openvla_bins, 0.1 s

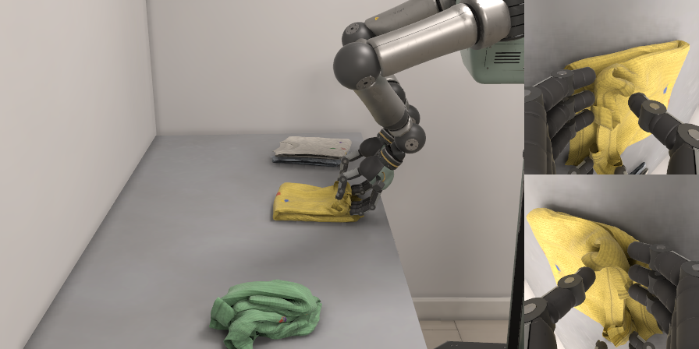R 243 22 2042, -62 74 25, 78 61 11, 30, tips 0 -25 145, 23 23 147, 0 23 146, -23 23 147. L 224 68 1913, -60 68 42, -78 -62 -12, 31, tips 0 25 145, 23 -23 146, 0 -24 146, -23 -24 146. Base. Camera 763, -3 -94 -33

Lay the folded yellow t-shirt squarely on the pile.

130 126 127 127 129 126 66 128 127 128 128 128 128 128 128 128 128 129 128 130 126 128 127 129 126 66 128 128 128 128 128 128 128 128 128 128 128 128 128 128 128
